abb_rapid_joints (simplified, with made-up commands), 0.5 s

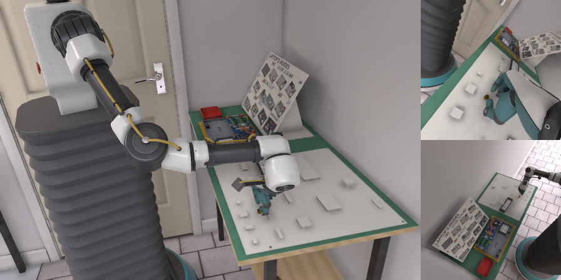R joints 11 47 69 86 -87 -93, 367 -454 16, 2 6 -100, 25 97 6, 8, tips 17 30 107, 18 64 108, 6 43 74, -10 40 66, -21 39 59. Torso joints 436. Base. Camera -50 -1106 642, 35 82 -46, 90 -42 -7
MoveAbsJ [10.8,46.7,68.9,86.4,-87.3,-93.0], v10, fine, tool0;
g_MoveTo 8.3;
Set_thumb [17.2,30.3,106.6];
Set_index [17.8,63.7,107.8];
Set_middle [6.1,43.5,74.2];
Set_ring [-9.7,40.3,65.8];
Set_little [-21.0,39.2,59.4];
Set_torso [435.8];
Set_base [0.0,0.0,0.0];

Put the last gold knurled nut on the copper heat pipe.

MoveAbsJ [12.9,43.9,63.6,83.4,-87.1,-96.9], v50, fine, tool0;
g_MoveTo 8.4;
Set_thumb [17.3,30.7,106.6];
Set_index [17.8,63.7,107.7];
Set_middle [6.1,43.4,73.7];
Set_ring [-9.7,40.3,65.6];
Set_little [-20.8,39.2,59.5];
Set_base [0.1,0.2,0.0];
